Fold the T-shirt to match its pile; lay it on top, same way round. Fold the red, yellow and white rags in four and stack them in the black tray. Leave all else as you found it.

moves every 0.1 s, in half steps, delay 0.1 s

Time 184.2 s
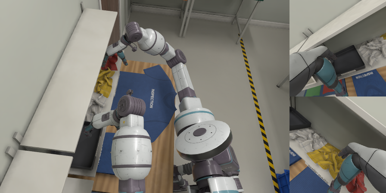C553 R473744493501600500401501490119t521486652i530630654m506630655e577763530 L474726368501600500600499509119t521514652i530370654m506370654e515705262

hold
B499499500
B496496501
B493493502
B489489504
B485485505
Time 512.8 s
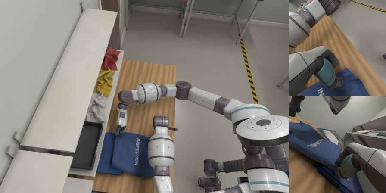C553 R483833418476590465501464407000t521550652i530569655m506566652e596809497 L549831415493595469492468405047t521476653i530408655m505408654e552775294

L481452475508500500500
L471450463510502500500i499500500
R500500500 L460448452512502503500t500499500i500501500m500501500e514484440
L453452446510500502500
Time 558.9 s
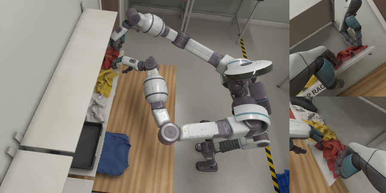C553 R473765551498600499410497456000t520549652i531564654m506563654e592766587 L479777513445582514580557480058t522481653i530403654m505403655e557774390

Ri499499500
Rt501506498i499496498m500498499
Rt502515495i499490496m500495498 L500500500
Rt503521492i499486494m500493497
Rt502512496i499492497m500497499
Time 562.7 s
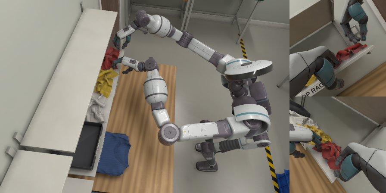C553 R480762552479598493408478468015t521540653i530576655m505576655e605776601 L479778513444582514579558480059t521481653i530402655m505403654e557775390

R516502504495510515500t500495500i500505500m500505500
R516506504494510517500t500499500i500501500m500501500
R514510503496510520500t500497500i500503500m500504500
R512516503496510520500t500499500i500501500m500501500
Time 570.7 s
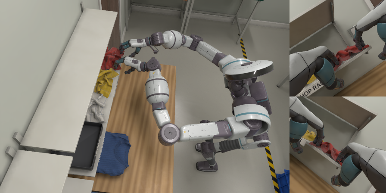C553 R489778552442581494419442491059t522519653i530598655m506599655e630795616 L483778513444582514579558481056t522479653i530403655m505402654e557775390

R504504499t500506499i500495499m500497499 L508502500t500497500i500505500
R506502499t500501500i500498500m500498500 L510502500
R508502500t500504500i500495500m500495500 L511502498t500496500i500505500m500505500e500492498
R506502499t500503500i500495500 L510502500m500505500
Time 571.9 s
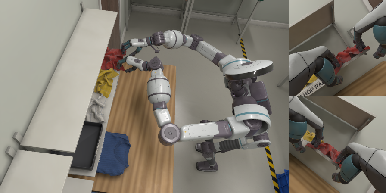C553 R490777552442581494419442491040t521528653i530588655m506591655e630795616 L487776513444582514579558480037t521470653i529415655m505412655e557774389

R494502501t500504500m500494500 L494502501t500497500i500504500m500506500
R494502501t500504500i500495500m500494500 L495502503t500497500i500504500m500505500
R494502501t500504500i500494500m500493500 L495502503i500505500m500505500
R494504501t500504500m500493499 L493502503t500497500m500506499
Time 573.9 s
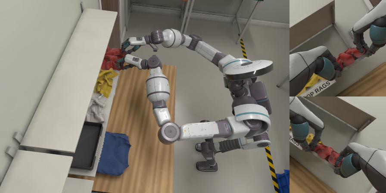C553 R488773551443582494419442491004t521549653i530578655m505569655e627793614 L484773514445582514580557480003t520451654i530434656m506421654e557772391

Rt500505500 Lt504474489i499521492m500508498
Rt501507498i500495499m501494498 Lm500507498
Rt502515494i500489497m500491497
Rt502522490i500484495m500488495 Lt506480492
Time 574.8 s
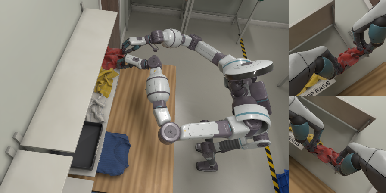C553 R488773551442582494419442491000t523557652i530573654m505566655e627793614 L484773514445582514580557480000t518442651i535440654m506427653e557772391

R503496503 L502492498
R505492503498504500500 L505490497500504500500
R509484506 L509486496e501488488
R512482509500504500500 L509484496500502500500m501504499
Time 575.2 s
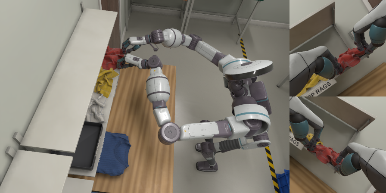C553 R488772552443582495418443492000t523557652i531573653m505565654e627793615 L485772514445582515579557479000t517441651i535440654m505427653e557772390

R512480511 L511482496500502500500
R512480511500502500500 L511480498
R511482513 L509482498
R513482515500502500500 L508482500
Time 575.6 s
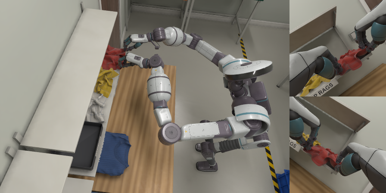C553 R491767554443582496418443494000t523557652i531573653m505565654e628791616 L487767513445582516579557478000t517441651i535440654m506427653e557769388

R512480519 L510480500
R512480519500502500500 L511480498500498500500
R512482519 L511482498
R510484519 L508484500e500486500
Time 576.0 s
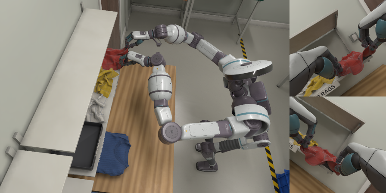C553 R494763558443582497418443495000t523557652i531573654m505565654e631789618 L489763513445582515579557478000t517441651i535440654m506427653e557767389

R507486516e510486508 L506486501500498500500e502484502
R506490512 L504492499
L502496500
L500500500
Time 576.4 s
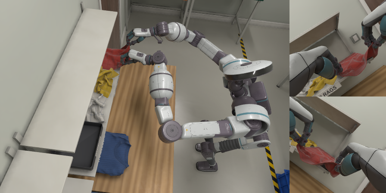C553 R495761561443582497418443495000t523557652i531573654m505565654e633787619 L491761513445582515579557479000t517441651i535440654m506427653e557765389

hold
hold
hold
hold
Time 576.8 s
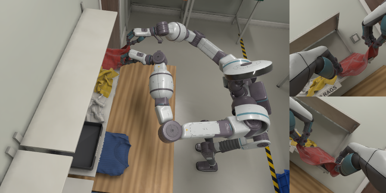C553 R495761561443582497418443495000t523557652i531573654m505565654e633787619 L491761513445582515579557479000t517441651i535440654m506427653e557765389

hold
hold
hold
R503494503 L504494499
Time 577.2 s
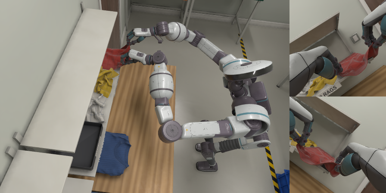C553 R495761561443582497418443495000t523557652i531573654m505565654e633787619 L491761513445582515579557479000t517441651i535440654m506427653e557765389

R511486505 L511484498
R519474508500502500500 L516474500500498500500
R524466510 L521468499
R528460512500502500500 L527460498500498500500
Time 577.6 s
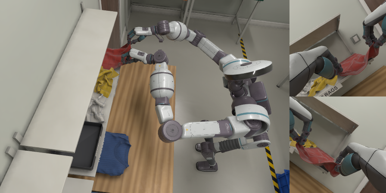C553 R498757562443582497418443496000t523557652i531573654m505565654e634785620 L493757513445582514579557480000t517441651i535440654m506427653e557763390

R530458511500502500500 L531458497e503468507
R535460508 L533458499500498500500e503464507
R538460506500502500500 L535460498
R536462506 L536464496498498500500
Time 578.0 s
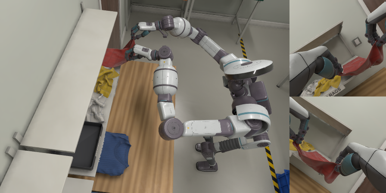C553 R505748565442582498418442497000t523557652i531573654m505565654e637782622 L500748512444582514580558481000t517441651i535440654m506427653e557757390

R534460502500502500500 L536460496
R537466498 L538462496500498500500
R540464497500502498500 L540464497
R544464496e515476507 L543464493500498498500e505470503
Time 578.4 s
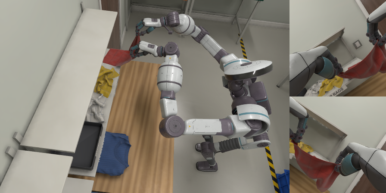C553 R512741565442582499418442498000t523557652i531573654m505565654e639779623 L507741511444582513580558481000t517441651i535440654m506427653e558753391

R547464492 L545464490498498498500e504466501
R551462491500502498500 L548464486498498498500e506470499
R552464487 L551466485498498498500e506470499
R548470488499500496500 L547470482498498498500
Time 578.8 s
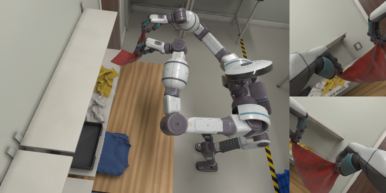C553 R523732563443582500418443499000t523557652i531573654m505565654e643774625 L518732509445582512580557482000t517441651i535440654m506427653e559745391

R542474487499500496500 L543474481499498496500
R534482485499502496500 L535482481499498496500
R528492484 L527492479499498496500
R520506474501500496500 L519506469499498496500
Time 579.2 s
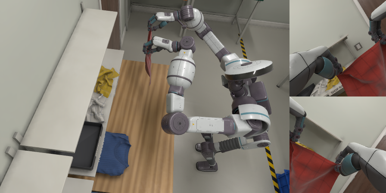C553 R532727561445584500416445500000t523557652i531573654m505565654e644771625 L527727505446584511582555483000t517441651i535440654m506427653e560742390

R514516464501500496500 L515516460499498496500
R511526451499502494500 L511528451499500496500e506514456
R508534444e476502490 L506534444499498496500e504518446
R506540438501502496500e476502490 L506538438499498496500e505526442
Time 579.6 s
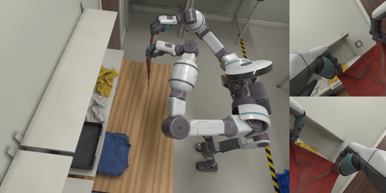C553 R536731554447585500415447500000t523557652i531573654m505565654e641771624 L530730498448585511583553483000t517441651i535440654m506427653e561745384

R504542437501502496500 L506542438499500496500e511530441
R501546441 L501546441499500496500
R498544446 L498544446
R496542452500500498500 L496542454498498498500
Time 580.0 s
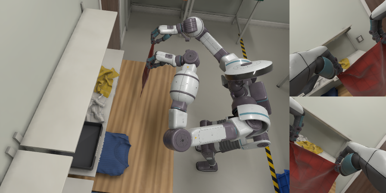C553 R537741539449586501414449501000t523557652i531573654m505565654e634774621 L531741483450586510585551484000t517441651i535440654m506427653e564754367

R496540456 L495542458
R495542460 L495542460
R494544462 L495544460e518532449
R494544462 L492544461e520530449
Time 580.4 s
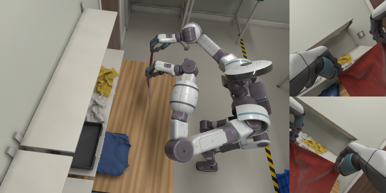C553 R536750530450586501414450501000t523557652i531573654m505565654e628777618 L531750474451586509585550484000t517441651i535440654m506427653e567761357

R492544463 L492544463e521528453
R492548463 L491546465
R491546467 L489548467
R488544473e486518491 L488544471
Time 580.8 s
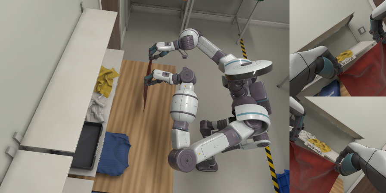C553 R535760522450586501414450501000t523557652i531573654m505565654e624782615 L529760466451587509585550484000t517441651i535440654m506427653e572768347

R489538477e488516491 L489538475
R494528482e491514494 L492528482
R496520489e495508495 L496520491
R497510495 L497510495
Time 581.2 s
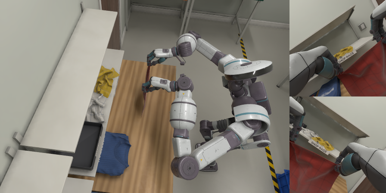C553 R533767517450586501414450501000t523557652i531573654m505565654e622785613 L527767461451587509585550484000t517441651i535440654m506427653e575772342

hold
R500500500
hold
hold
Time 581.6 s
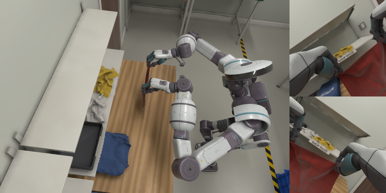C553 R532768517450587501413450501000t523557652i531573654m505565654e622785613 L527768460451587509585550484000t517441651i535440654m506427653e575773342

hold
hold
hold
R500498498
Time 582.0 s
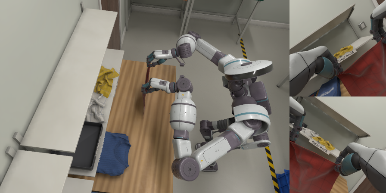C553 R532768517450587501413450501000t523557652i531573654m505565654e622785613 L527768460451587509585550484000t517441651i535440654m506427653e575773342

hold
R500500500
hold
hold
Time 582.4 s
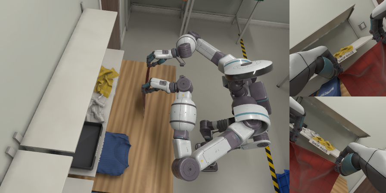C553 R532768517450587501413450501000t523557652i531573654m505565654e621785613 L527768460451587509585550484000t517441651i535440654m506427653e575773342

hold
hold
hold
hold
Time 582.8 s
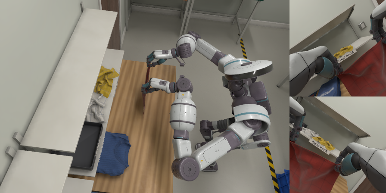C553 R532768517450587501413450501000t523557652i531573654m505565654e621785613 L527768460451587509585550484000t517441651i535440654m506427653e575773342

hold
hold
hold
hold
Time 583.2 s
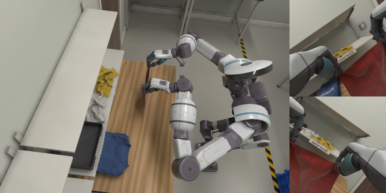C553 R532768517450587501413450501000t523557652i531573654m505565654e621785613 L527768460451587509585550484000t517441651i535440654m506427653e575773342

hold
hold
hold
hold
hold
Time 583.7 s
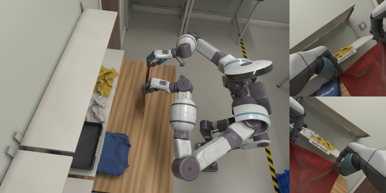C553 R532768517450587501413450501000t523557652i531573654m505565654e621785613 L527768460451587509585550484000t517441651i535440654m506427653e575773342

hold
hold
R496500501 L496502501
R489502502 L489502502
R481506502 L479506501
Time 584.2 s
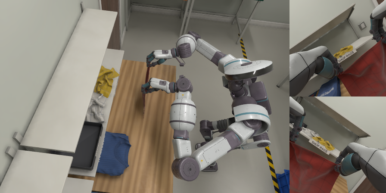C553 R531768517450587501413450501000t523557652i531573654m505565654e621785613 L526768461451587509585550484000t517441651i535440654m506427653e575773342

R473510502 L473508502
R466512505500500502500 L469514501
R464514506 L465516502502500502500
R466518507499500504500 L462518504501500504500e503510497
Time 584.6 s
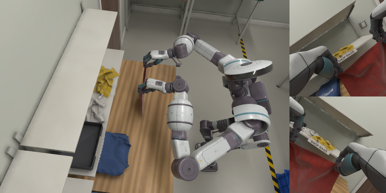C553 R525771518450586501414450501000t523557652i531573654m505565654e620787611 L519771461451586509585550484000t517441651i535440654m506427653e575776343

R466524505 L465522502501500504500
R466528505499500506500 L465528502501500506500
R464534504500500508500 L465536502503502507500
R464540504500500508500 L465540502503502507500
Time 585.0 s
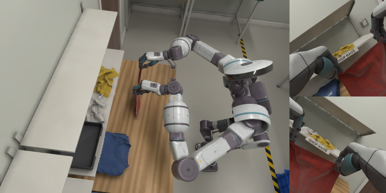C553 R517777519446584501416446501000t523557652i531573654m505565654e620792611 L511777462447584510583554484000t517441651i535440654m506427653e575780342

R464542504500500508500e508522502 L465544502502500509500
R466544505500500510500 L466544505502500511500e505530497
R468546505500500510500 L468546505502500509500e505528497
R468546505500500508500 L469542503502500509500e507528497
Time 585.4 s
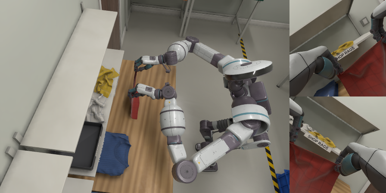C553 R509786519441581501419441501000t523557652i531573654m505565654e622798610 L503786462443581511580558485000t517441651i535440654m506427653e576786342

R468544505500500508500 L467544503502500509500e506532499
R467542503500500508500 L467542503502500509500e506530501
R466544505500500508500 L467546503502500509500e505532503
R464542504500500508500 L464542504502500509500e506532501
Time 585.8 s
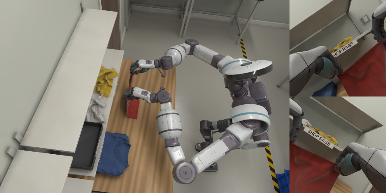C553 R502795520437578501422437501000t523557652i531573654m505565654e623804609 L496795463438577512576563485000t517441651i535440654m506427653e578793342

R464544504500498508500 L464544504502500509500e505532503
R466542505500500510500 L467542503502500509500e505530505
R470544506500500508500 L469544503503500507500e503526507
R475540503501500506500 L473540502503500507500
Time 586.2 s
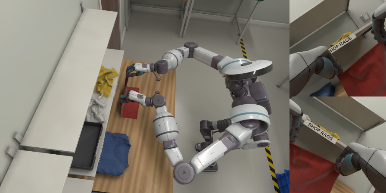C553 R494805521433574501426433501000t523557652i531573654m505565654e623810607 L488805464434574513573567486000t517441651i535440654m506427653e578799343

R479538503499500506500 L479538501
R487534501499500504500 L487534501
R496532501 L496530501500500502500
R502526500 L502528500
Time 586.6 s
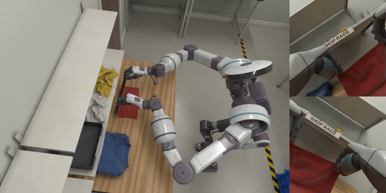C553 R491812521431572501428431501000t523557652i531573654m505565654e624814605 L485812464432573513571569487000t517441651i535440654m506427653e579803344

R506526499 L506526499
R511524498 L511524498e507510495
R513524497 L513522499e507508495
R515522499 L515524499e507510495
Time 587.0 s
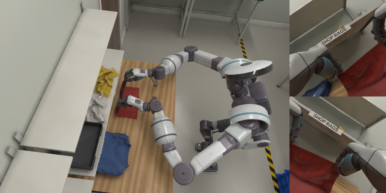C553 R493817521431572501428431501000t523557652i531573654m505565654e626817605 L487817464432572513571569486000t517441651i535440654m506427653e580806344

R516524500 L517526498e508512494
R521526499 L521524497
R526524495 L526524495500500498500
R532522495500500498500e520502511 L531524497
